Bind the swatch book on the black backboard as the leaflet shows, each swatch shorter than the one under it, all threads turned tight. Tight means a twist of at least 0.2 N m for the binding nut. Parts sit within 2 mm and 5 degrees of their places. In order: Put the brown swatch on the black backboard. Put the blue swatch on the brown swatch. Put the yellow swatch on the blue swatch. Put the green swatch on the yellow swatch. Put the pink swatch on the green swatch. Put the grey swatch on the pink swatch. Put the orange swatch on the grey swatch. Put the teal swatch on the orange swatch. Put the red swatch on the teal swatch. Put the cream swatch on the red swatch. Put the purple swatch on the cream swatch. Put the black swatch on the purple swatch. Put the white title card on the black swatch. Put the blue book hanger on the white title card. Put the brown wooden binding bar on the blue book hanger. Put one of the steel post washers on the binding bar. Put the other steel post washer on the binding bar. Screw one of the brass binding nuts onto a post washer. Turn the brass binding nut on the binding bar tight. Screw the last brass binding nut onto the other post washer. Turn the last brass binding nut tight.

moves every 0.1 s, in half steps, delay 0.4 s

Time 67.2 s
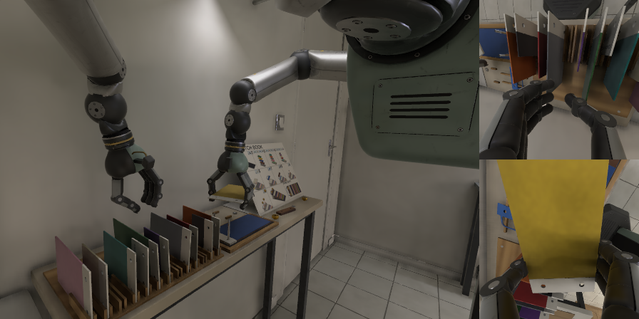C508 R492551423493600498596506472083t500448645i523548646m500548646r477548646e550441461 L439545387517596522441528425016t500518645i523484646m500484646r477484646e445447303

R505522504502528496500e487518492 L497502492491500508500
R504532502501520497500e487522492
R504534499
R503528501500502500500
R503514501
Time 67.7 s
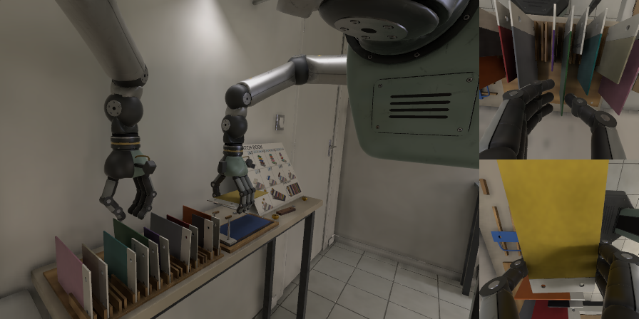C508 R493555424499600500581501442083t500448645i523548646m500548646r477548646e548446460 L435548381501600501438501422016t500518645i523484646m500484646r477484646e446443314

hold
hold
hold
hold
hold
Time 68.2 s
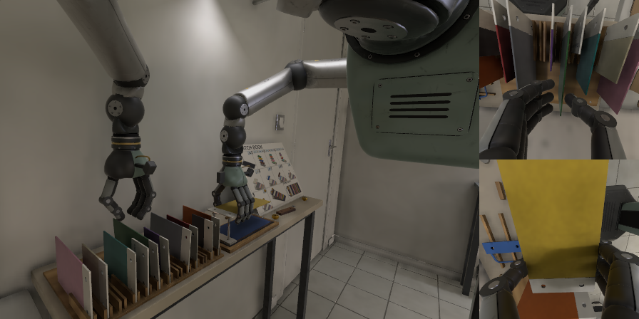C508 R493562425500600500578500437083t500448645i523548646m500548646r477548646e546451459 L435548381500600501438501422016t500518645i523484646m500484646r477484646e446443315

R503500501 L502500499
R501504502501500502500 L501504497
R501508502504500502500 L499506496
R502508499504498502500 L501506494
R502508499 L502508496
R503510501501500502500 L501508497
R503510501 L501508497
R503508501 L501506497
